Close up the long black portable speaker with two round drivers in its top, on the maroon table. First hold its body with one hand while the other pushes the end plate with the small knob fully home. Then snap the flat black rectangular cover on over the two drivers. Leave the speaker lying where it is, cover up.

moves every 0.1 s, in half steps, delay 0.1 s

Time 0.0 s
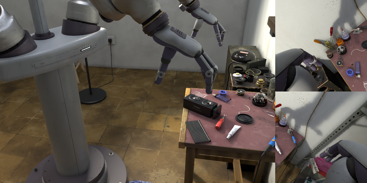C529 R531577401499600500597501474106t516488636i528615637m505616638r482616634 L576596534500600501403500526106t517512636i528385637m506384638r482384634

hold
Lt508496501i500496499m500499500
Lt540471501i501489495m500488499r500496499
Lt563438485i503473485m500473494r498484494
Lt555411463i504465476m500458482r497470485
Lt512404448i504469474m500460477r497470483
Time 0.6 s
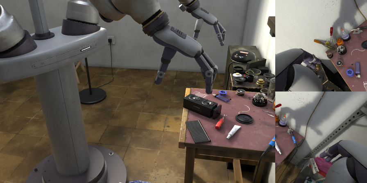C529 R531577401499600500597501474106t516488636i528615637m506616638r482616634 L576596534500600501403500526097t557486636i530372632m505372637r482378632

Lt481430458m500476484r498478484
Lt478467481i500497496m500490491r499488490
Lt488492497i499506507m500500499r499493493
Lt497508508i496532525m500526518r501506506
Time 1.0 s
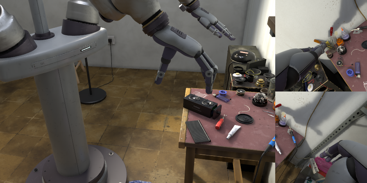C529 R531577401499600500597501474106t516488636i528615637m505616638r482616634 L576596534500600500403500526038t571392585i533342607m506334616r479348614

Lt492523513i493566532m500580525r505547524
Lt481538512i491588521m500611499r509603508
Lt467548500i493572505m500599466r509609473
Lt469538494
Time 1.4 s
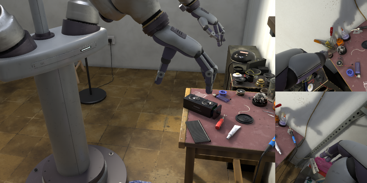C529 R531577401499600500597501474106t516488636i528615637m505616638r482616634 L576596534500600500403500526000t556410597i526406642m505409640r483395635

Lt479525493
Lt489509493i500501499m500505491r500506490
Lt492505495i500497501r500504491
R502506512498496502500t500506501i499494501m500494500r501494500 L502504492t493503496i500496501
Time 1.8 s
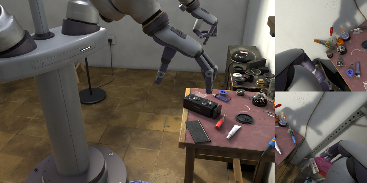C529 R531577401499600500597501474106t516488636i528615637m505616638r482616634 L576596534500600500403500526000t533448594i522452635m505463601r489467596

R508516530494490504500t500510501i499490501m500489500r501489500 L504510480502502500500t496503497i500501500
R515528550492484506500t500515503i499491502m500494500r501494500 L505516464
R517536566488480508500t500502500i500500499m500499500r500499500 L507522452504502502500t498500499
R519542578486474508500t500501499i500498499m500498500r500498500 L509526444506502502500i500499500
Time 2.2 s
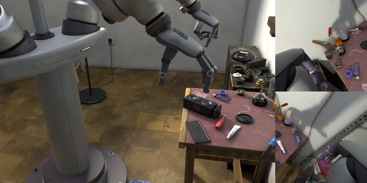C529 R533580406497600496598502481093t517498637i527606639m506607638r483607634 L577598529500600501404499527000t524452589i522449637m506464599r489470589

R521546584486472508500t500515501i500492501m500493500 L509528440504502502500
R521548586486472506500t500499500i500499500m500498500r500498500 L509528438504502502500
R521548586486472504500t500497500i500501500m500499500r500499500 L509526440504500502500i500501500
R521548586484472504500 L509526438504500502500i500500501
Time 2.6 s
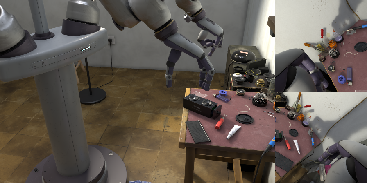C529 R537589424493598484600507500080t517506638i527601639m506604638r483606634 L578604517498600505404497528000t524451589i522448637m506464599r489470589

R521548588484472504500t500497499 L511528440502500504500
R521548588484472502500 L511528440502500504500
R521548586486470500500 L511528440502500504500
R519546586486472498500 L511528438500500504500
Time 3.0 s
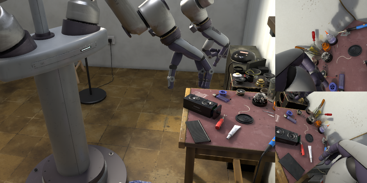C529 R541600442495595471597512520089t516499637i527605638m506605638r483606634 L580610504495600508404493527000t524451589i522448637m505464599r489470589

R519548586486472496500 L511528440500498504500
R519548586486472494500 L511526442500498504500
R519548584486472494500 L511526442498498504500
R519548586486472494500 L511528440498498506500
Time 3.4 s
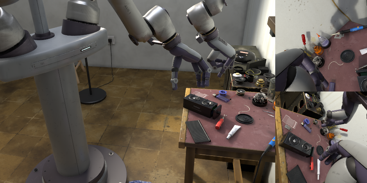C529 R546610460504591460591513539090t516498637i527605638m505605638r483606634 L582616491492599510404490526000t524451589i522448637m506464599r489470589

R517548584488472492500 L511528440496498506500
R517544578488474490500 L511526444496498504500
R515542572490478490500 L509524450496498504500
R513536562492482490500 L507520456496500504500
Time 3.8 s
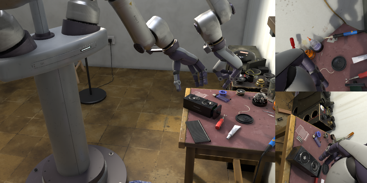C529 R550620478518586453582513555090t516498637i527605638m506605638r483605634 L584622478487599508404486525000t524451589i522448637m505464599r489470589

R511530552494484492500 L507518464496500504500
R509524542496486494500 L506514472496500504500
R507518532496490494500 L506512478
R504510520498494496500 L504506486
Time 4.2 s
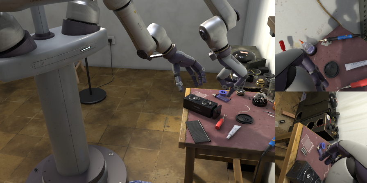C529 R553627490529582451576512564090t516498637i527605638m505605638r483605634 L585626470484599506405483525000t524451589i522448637m506464599r489470589

R502504508 L502502496498500500500
L500500500
hold
Ri500501500
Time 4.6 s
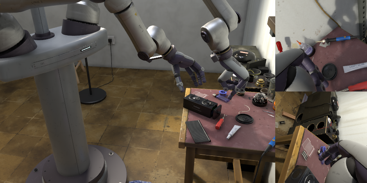C529 R554628492531581451574512566090t516498637i527605638m506605638r483605634 L586627468483598505405483525000t524451589i522448637m505464599r489470589

R500518496t500504500i500497500m500495500r500495500 L498502500
R500544492 L496506500
R500560492t500504500m500495500r500495500 L494510500
R500554492t500504500i500497500m500495500r500495500 L492512502
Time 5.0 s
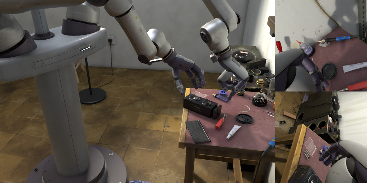C529 R554633492531581451574512566084t517501637i527603638m506601638r484602634 L585628468483599504405483525000t524451589i522448637m505464599r489470589

R498546492t500504500i500497500m500495500r500495500 L490516502
R500536494t500504500i500497500m500495500r500495500 L490518502
R500524496t500504500i500497500m500495500r500495500 L492520500
Rt500504500i500497500m500495500r500495500 L496520500
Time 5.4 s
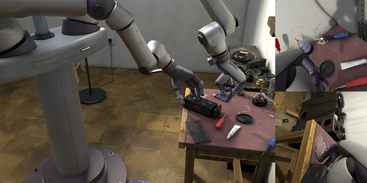C529 R554643490531581451574512566075t517506637i527599638m506595638r484596634 L584631468483599504405483525000t524451589i522448637m506464599r489470589

Rt500504500i500497500m500495500r500495500 L498520500
Rt500504500i500497500m500495500r500495500 L500520500
Rt500504500i500497500m500495500r500495500 L500520500
Rt500504500i500497500m500495500r500495500 L500518500
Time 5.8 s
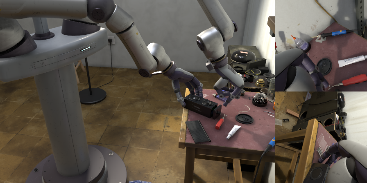C529 R554644490531581451574512566066t517510637i527596638m505589638r485590634 L583635468483598505405483525000t524451589i522448637m505464599r489470589

Rt500504500i500497500m500495500r500495500 L500516500
Rt500504500i500496500m500495500r500495500 L500512500
Rt500504500i500496500m500494500r500495500 L502510502
Rt500504500i500496500m500499500r500495500 L502506500
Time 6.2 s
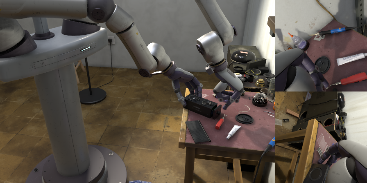C529 R554644490531581451574511566056t517515637i526592638m506583638r485584634 L583639468483598504405483525000t524451589i522448637m506464599r489470589

Rt500499500i500495500r500495500 L500504500
Ri500495500r500499500
Ri500495500
Ri499494500
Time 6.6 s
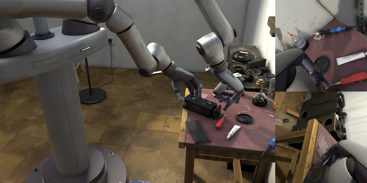C529 R554644490531581451574512566054t517514637i526586638m505583638r486581634 L583640468483599504405483525000t524451589i522448637m505464599r489470589

Ri499494500
Ri499494500
Rt500504499i500497499m500498499r500499500
Rt501520497i499490497m500494498r500497499 L498500500
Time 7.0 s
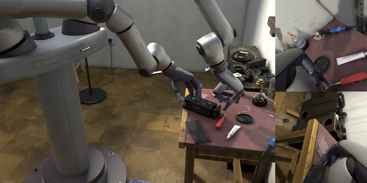C529 R554644490531581451574512566052t517513637i525580639m505582638r486581634 L583640468483599504405483525000t524451589i522448637m505464599r489470589

Rt502534492i499483495m500490497r500495499 L494500502
Rt503541489i498477493m500488496r500494498 L492500504
Ri498477494 L490498504
Ri498476493m500487496r500494499 L490498504
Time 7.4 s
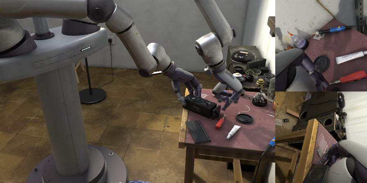C529 R554644490531581451574511566047t517517636i525580638m505580637r486580634 L582640469484599504405483525000t524451589i522448637m506464599r489470589

L492500506
L492500508
L490500508
L490502508
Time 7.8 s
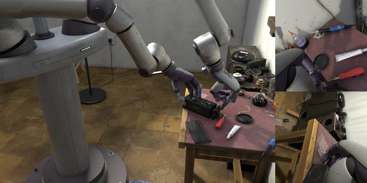C529 R554644490531581451574512566046t517517637i525580638m505580637r486579634 L580639470484599504405483525000t524451589i522448637m505464599r489470589

L490502508
L490500508
L492500508
L492500508i500502499
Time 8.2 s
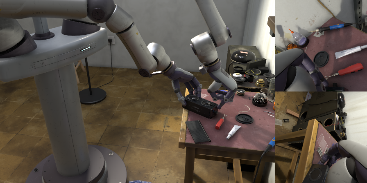C529 R554644490531581451574512566046t518517637i525580638m506580637r486579634 L578639472484599504405483525000t524451589i523447637m506464599r489470589

L490502508
L490502508
Rt501540489 L488502510i499506498
L488504512
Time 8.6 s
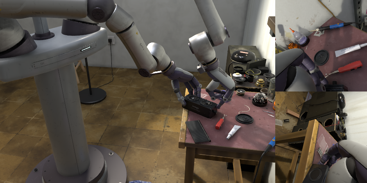C529 R553644490531581451574512567046t518517637i525579638m506580637r486579634 L577639473484599504405483525000t524451589i523443638m505464599r489470589

R500500500500500500500 L502502498i499511496
R502500498
Li499508497
L498502500i499507497
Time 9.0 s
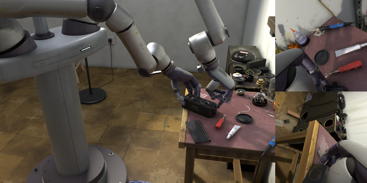C529 R553644491531581451573512567046t517517637i525579638m505580637r486579634 L577639473484599504405483525000t524451589i523445638m506464599r489470589

Li500506498
hold
Rt500525495i499486497m500493498r500496499 L498502502
Rt500504500i500498500m500499500r500499500 Li499510496
Rt500499500i500501500m500501500r500501500 Li499510496
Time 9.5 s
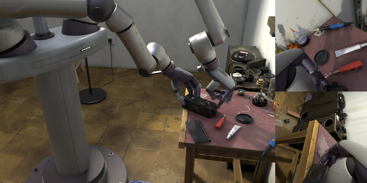C529 R553644491531581451574512567047t517516637i525580638m505580637r486579634 L577639473484599504405483525000t524451589i523446638m506464599r489470589

Rt500499500i500502500m500502500r500502500 Li499511496
Rt500499500i500502500m500502500r500503500
Rt499499500i500502500m500503500r500503500 L498502500
Rt499495500i501507500m500507500r499509500
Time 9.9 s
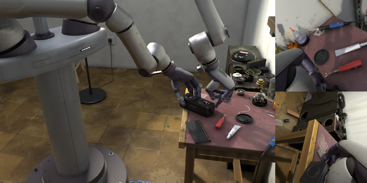C529 R553644490531581451574512567052t518514637i525582638m506582637r485582634 L577639473484599505405483525000t524452589i522452635m506464599r489470589

Rt499492500i501512500m500512500r499514500
Rt499488500i502516500m500516500r498517500
Rt499488500i501516500m500516500r499516500
Rt500492500 Li500503499
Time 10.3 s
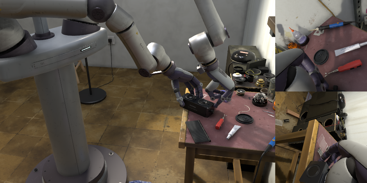C529 R553644490531581451574512567076t517504637i527597638m505597638r484598634 L577640473484599505405483525000t524452589i522453635m505464599r489470589

Li500502499
hold
Li500499501
Li500498501
Li500497501
R498490502 Li500497501
R496466506
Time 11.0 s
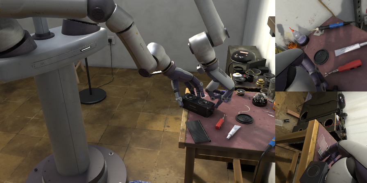C529 R553644490531581451574512567090t517498637i527604638m505604638r483605634 L577640473484599505405483525000t524452589i522450636m506464599r489470589

R492438504500500502500
R480418492500502504500
R466416477500504508500
R451430453502506512500
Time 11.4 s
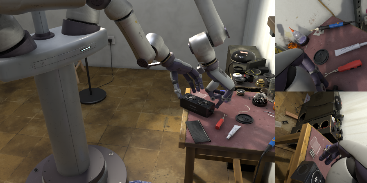C529 R551632490530582451574512566090t517498637i527604638m506604638r483605634 L577640473484599505405483525000t524451589i522448637m506464599r489470589

R441448433502508514500
R437458425502510514500
R435460423504512514500
R435462421504514514500
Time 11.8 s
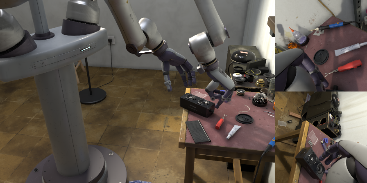C529 R539619478521585451576518563090t517498637i527604638m505604638r483605634 L577640473484599504405483525000t524451589i522448637m505464599r489470589

R435464423504514512500 L504494496
R435464423504514512500 L516482486
R435462421502514510500 L518462480500498500500
R435462421502516508500 L502432478500494500500
